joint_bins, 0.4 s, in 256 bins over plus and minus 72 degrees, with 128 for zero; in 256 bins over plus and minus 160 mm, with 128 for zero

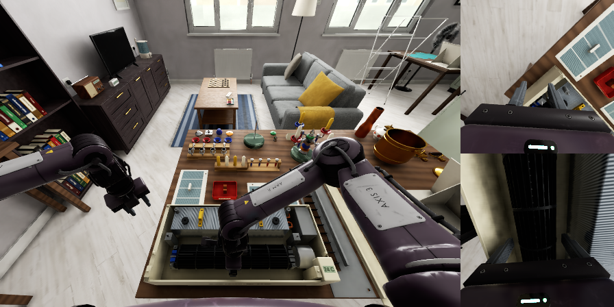R joints 83 7 -122 111 -61 -19 101, 273 -8 74, 0 0 -100, 100 0 0, 100. L joints 99 73 -109 116 -79 -3 -7, 395 331 211, 0 0 -100, 65 -76 0, 43. Torso joints 780. Base. Head 0 45. Camera 136 3 754, 70 0 -71, 0 -100 0

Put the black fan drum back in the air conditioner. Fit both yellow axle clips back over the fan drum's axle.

144 137 140 144 117 142 135 139 130 112 123 133 133 128 172 100 128 128 128 128 128 128
